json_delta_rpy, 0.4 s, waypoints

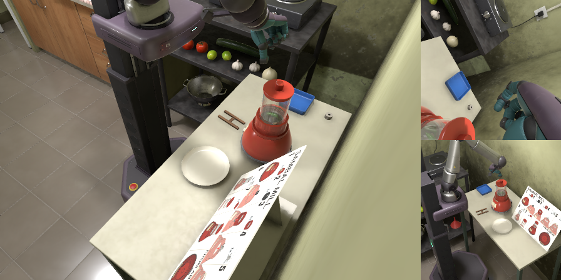R 452 56 355, 39 9 -92, -26 97 -2, 29, tips 16 17 107, 16 78 108, 6 43 74, -10 40 66, -22 39 60. Base. Camera 738 -569 803, -40 51 -77, 79 62 0

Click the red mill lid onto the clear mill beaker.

{"done": true}
